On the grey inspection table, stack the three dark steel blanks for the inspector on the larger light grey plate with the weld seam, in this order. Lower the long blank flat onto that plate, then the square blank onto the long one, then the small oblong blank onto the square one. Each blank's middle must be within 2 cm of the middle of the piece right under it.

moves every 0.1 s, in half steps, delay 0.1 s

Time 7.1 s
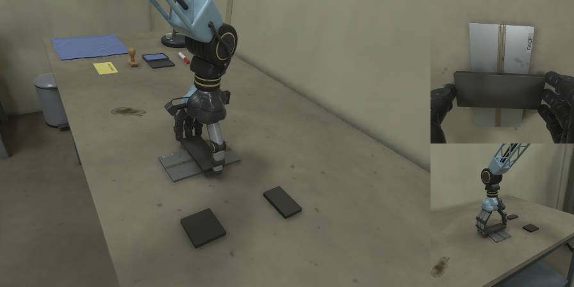C536 R504611400499600502450498587134t500417675i530573678m500574678r470573678e441469334

R498512500
R500510500t500525504i500486501m500486501r500486501
R498504498t500508502i500495501m500495501r500495501
R498504498t500499500i500501500m500501500r500501500
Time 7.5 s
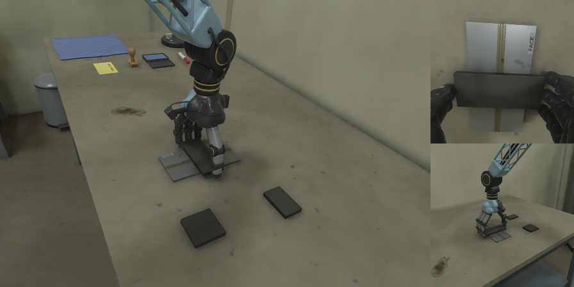C536 R504614400499600502450498587134t500416675i530573678m500573678r470573678e442471335

hold
Ri500501500m500501500r500501500
Rt500500501i500501500m500501500r500501500
Rt500498500i500503500m500503500r500503500
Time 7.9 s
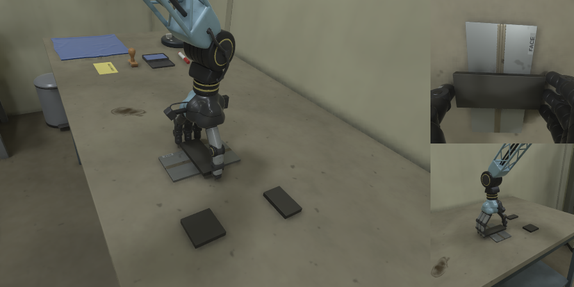C536 R504614400499600502450498587138t500414675i530575678m500575678r470575678e442471335

Rt500496500i500508500m500508500r500508500
Rt500495500i500511500m500511500r500511500
Rt500498501i500508500m500508500r500508500
Rt500501501m500503500r500503500
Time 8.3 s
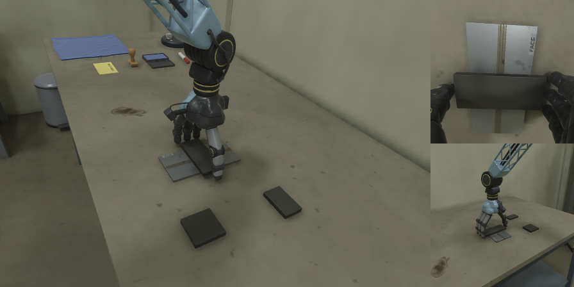C536 R504614400499600502450498587149t500410675i530583678m500583678r470583678e442471335

R500492500t500510501i500495500m500495500r500495500
R500478500t500513500i500491500m500491500r500491500
R502462488t500513500i500488500m500489500r500489500
R503452460t500498500i500489500m500489500r500489500
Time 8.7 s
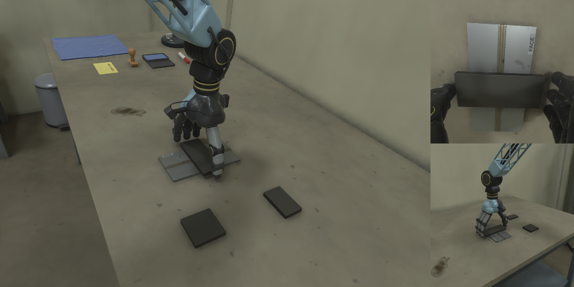C536 R504613400499600502450498587146t500414676i530584678m500583678r470583678e442470335

R504458430t500493500i500489500m500489500r500489500
R505478410i500489500m500489500r500489500
R507498398i500488500m500488500r500489500
R508508394500498502500i500488500m500488500r500488500e507474444
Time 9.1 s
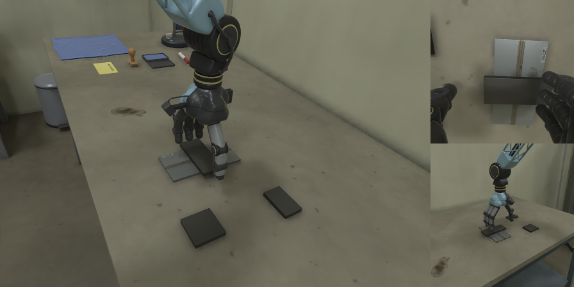C536 R505605389500600502450498586131t500415676i530570678m500570678r470570678e441461325

R508506394t500507500i500499500m500499500r500499500e505476444
R505506395t500518502i500496500m500497500r500496500
R505508395t500507500m500498500
R507510400t500505499i500495500m500495500r500495500
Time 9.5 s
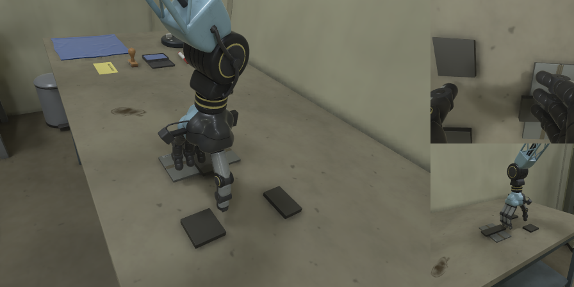C536 R507606364499600503449497586118t500419676i530560678m500561678r470561678e442455313

R505514412t500504499m500496500r500496500
R504516438t500508499m500497500
R502514464t500511500
R500508486t500512500
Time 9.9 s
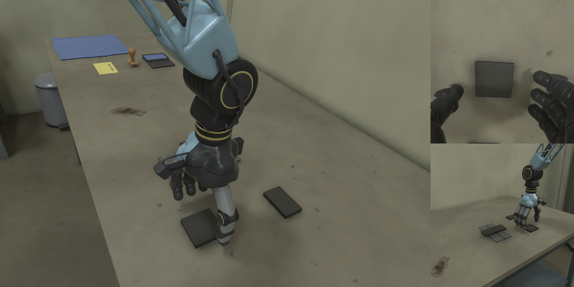C536 R508609347499600502449497586107t500426676i530556678m500556678r470556678e444454302

hold
Rt500507500
Rt500506500
R500504500t500503500i500498500m500498500r500498500
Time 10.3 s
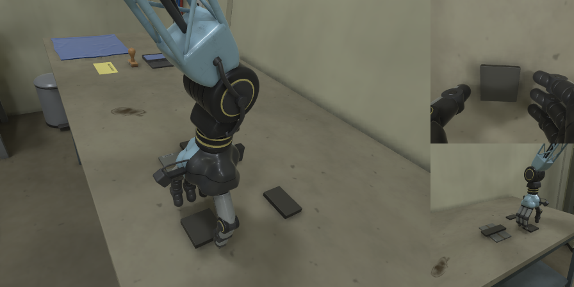C536 R508610344499600502449497586095t500437676i530556678m500555678r470556678e445454301

R498514500t500513500i500492500m500493500r500492500
R498524500t500501500i500499500m500500501r500499500
R498528500t500501500i500501500m500502500r500501500
R498526500r500504500
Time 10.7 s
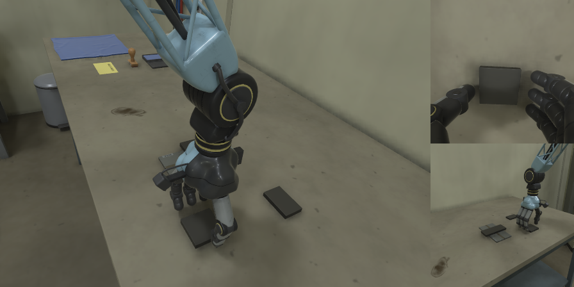C536 R508613344499600502449497586082t500446676i530551678m500552678r470551678e446456302

R500520500
R498516500
Rt500498500
Ri500501500
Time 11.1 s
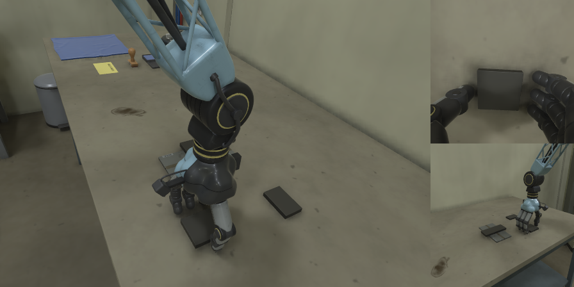C536 R508616344500600501449499586088t500444676i530554678m500555678r470554678e446457304

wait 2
Rt500503500i500497500m500497500r500497500
Rt500507500i500494500m500493500r500494500
Rt500510500i500490500m500490500r500490500
Rt500513500i500488500m500488500r500488500
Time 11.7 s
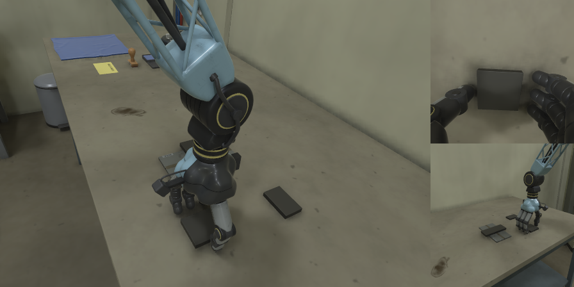C536 R508616344500600501449499586087t500444675i530553678m500554678r470554678e446458304

Ri500488500m500488500r500488500
Rt500513500i500488500m500488500r500488500
Rt500512500i500488500m500488500r500488500
Rt500503500i500499500m500500501r500500501
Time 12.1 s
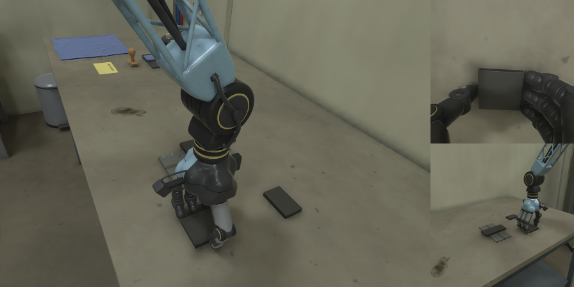C536 R508616344500600501449499586068t500450675i530542678m500542678r470541678e446457303

R498516500t500514498i500495499m500496499r500496499
Rt500525496i500490498m500491498r500491498
Rt500530493i500487497m500487497r500487497
Rt500529494
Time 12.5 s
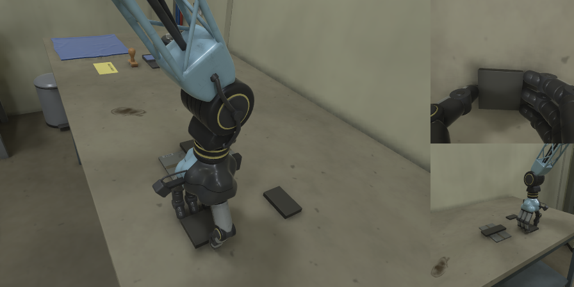C536 R508616344500600501449499586065t500452675i530540678m500540678r470540678e446458303

Rt500531493i500485497m500485497r500485497
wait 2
R498506502
R498494502
R497470504
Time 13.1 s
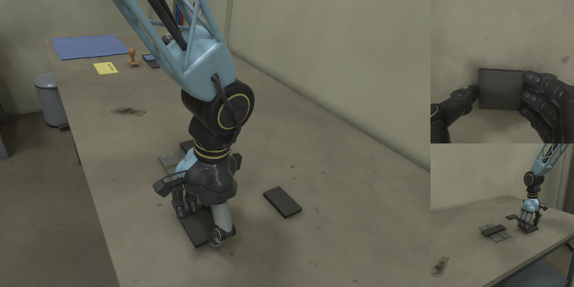C536 R508616344499600501449499586064t500453675i530540678m500540678r470539678e446458303

R498444512502502500500
R498430538
R495432566
R497456593
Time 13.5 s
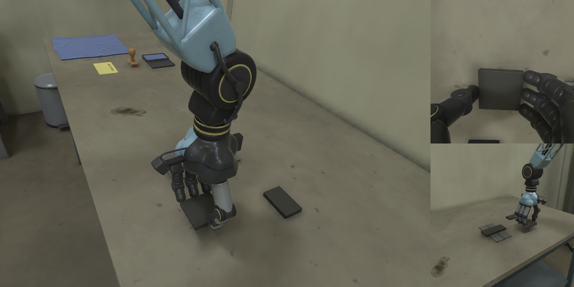C536 R507605349499600502450498586064t500453675i530540678m500540678r470539678e443452303

R494480607
R493496612
R493498612
R492496610
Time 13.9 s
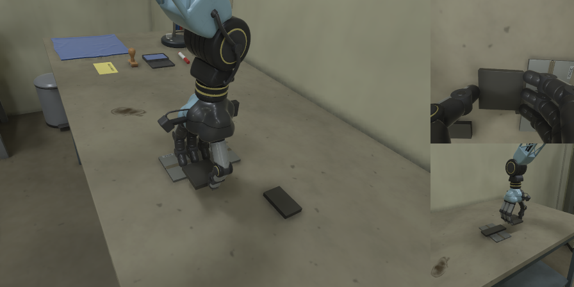C536 R506601372499600502450498587064t500453675i530540678m500540678r470539678e441453314

R492500608
R495510601
R496520586
R497526556
